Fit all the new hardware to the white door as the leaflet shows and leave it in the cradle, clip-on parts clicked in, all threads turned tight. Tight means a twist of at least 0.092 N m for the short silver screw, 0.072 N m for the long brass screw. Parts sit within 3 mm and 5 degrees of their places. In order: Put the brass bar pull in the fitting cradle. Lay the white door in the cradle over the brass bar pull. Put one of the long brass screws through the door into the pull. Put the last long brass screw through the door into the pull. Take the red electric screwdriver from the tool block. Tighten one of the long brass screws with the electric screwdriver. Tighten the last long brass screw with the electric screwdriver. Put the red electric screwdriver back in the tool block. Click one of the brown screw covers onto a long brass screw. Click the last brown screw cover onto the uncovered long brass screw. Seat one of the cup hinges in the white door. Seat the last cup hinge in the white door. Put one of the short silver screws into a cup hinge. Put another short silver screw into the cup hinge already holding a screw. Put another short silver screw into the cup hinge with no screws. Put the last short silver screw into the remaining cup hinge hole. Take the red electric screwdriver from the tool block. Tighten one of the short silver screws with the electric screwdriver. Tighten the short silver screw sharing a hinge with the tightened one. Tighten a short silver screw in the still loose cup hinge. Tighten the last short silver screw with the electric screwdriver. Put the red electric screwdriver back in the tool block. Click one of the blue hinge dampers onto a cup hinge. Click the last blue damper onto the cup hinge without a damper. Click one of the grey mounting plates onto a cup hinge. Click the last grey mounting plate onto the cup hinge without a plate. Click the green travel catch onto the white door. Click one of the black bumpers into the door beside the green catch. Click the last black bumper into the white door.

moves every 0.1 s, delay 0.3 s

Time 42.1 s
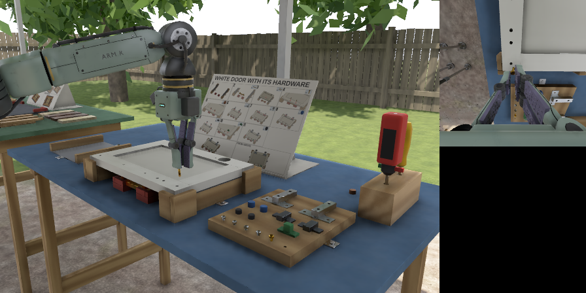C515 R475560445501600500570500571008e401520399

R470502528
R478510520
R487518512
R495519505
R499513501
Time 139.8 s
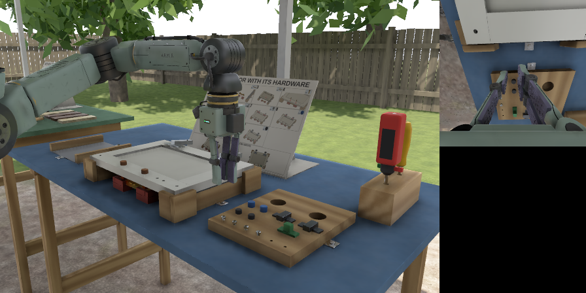C515 R504569435500600501568499573020e430510488

R499508483499482500500e511509497
R499512487499486500500e510514499
R499517488500492500500e509513499
R499521491500497500500e507510499
R499523494
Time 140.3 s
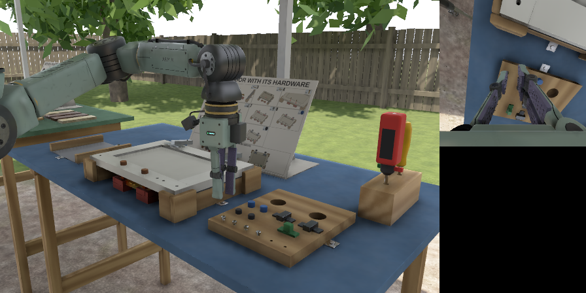C515 R503573425500600500541500591020e436512485

R500518498
R500509500
hold
hold
hold
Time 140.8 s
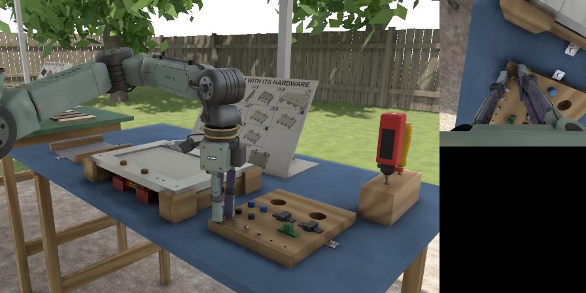C515 R503583422500600500539500592020e439517485

hold
hold
hold
hold
hold
R500500500500500500480
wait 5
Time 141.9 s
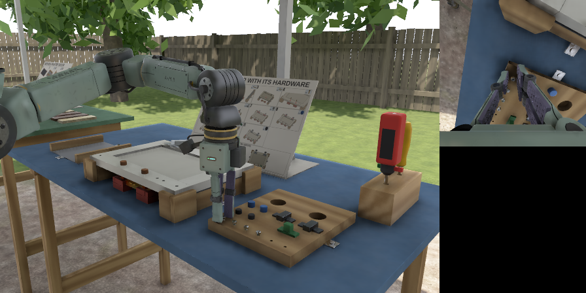C515 R503582422500600500539500592009e438517485

R500497500
R500491500
R500483500
R500476501
R497470509e490485501
